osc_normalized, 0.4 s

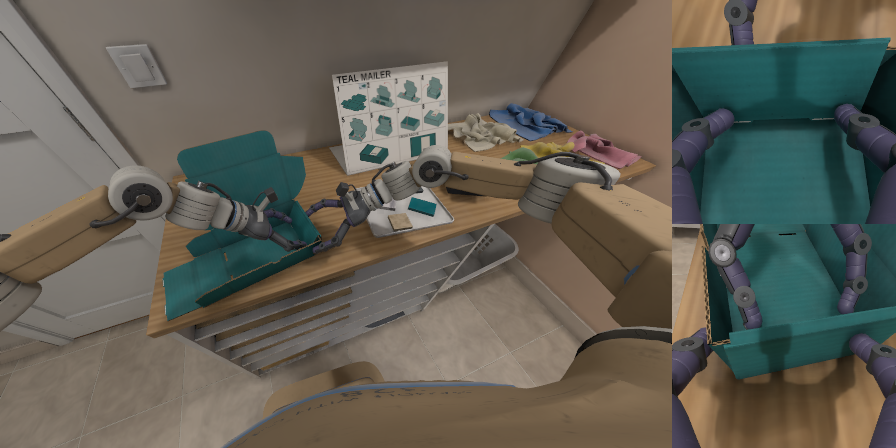R 454 -69 49, 7 85 -51, 100 -4 7, 97, tips 0 -56 146, 0 57 147. L 472 -21 37, 17 -66 -73, -97 -24 -1, 74, tips 0 45 146, 0 -45 147. Base. Camera 100 -22 480, 63 -18 -76, -28 -96 0

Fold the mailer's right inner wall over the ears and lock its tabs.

[-0.114, 0.005, -0.003, -0.004, -0.004, -0.183, -0.05, 0.000, 0.069, -0.002, 0.000, -0.100, -0.008, -0.079, -0.009, 0.002, -0.011, -0.010, -0.167, 0.06, 0.000, 0.007, 0.000, 0.000, 0.000, 0.000, 0.000, 0.000, 0.000]
